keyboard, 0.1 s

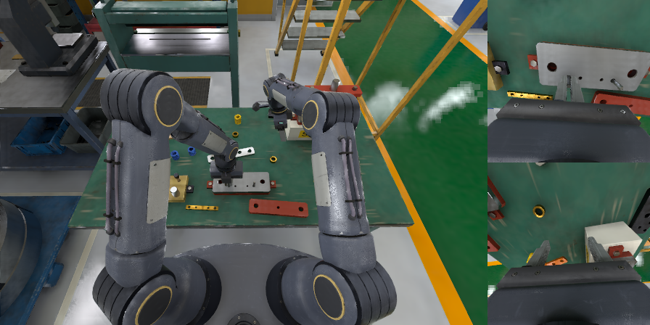R 166 646 593, 26 97 -2, 8 0 100, 76. L -59 706 379, 0 100 0, 100 0 1, 7. Base. Head 0 56. Camera 764, 0 83 56, 100 0 0

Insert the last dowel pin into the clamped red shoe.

L> f1 x7
